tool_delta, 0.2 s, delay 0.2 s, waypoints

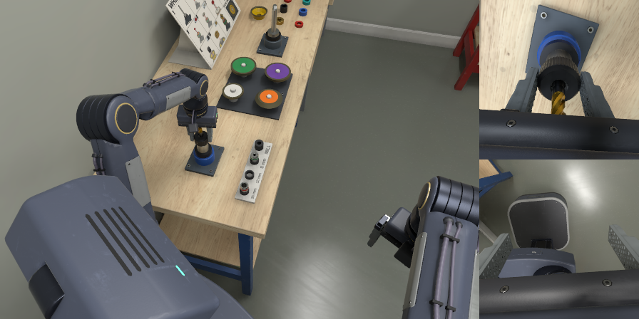R 288 703 258, 0 100 0, 71 0 -71, 110. L -143 909 736, 0 100 0, -100 0 9, 45. Base. Camera 1030, -2 81 58, 100 3 0

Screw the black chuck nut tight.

R500500500500500500500 L500500499500500501514 B500500500
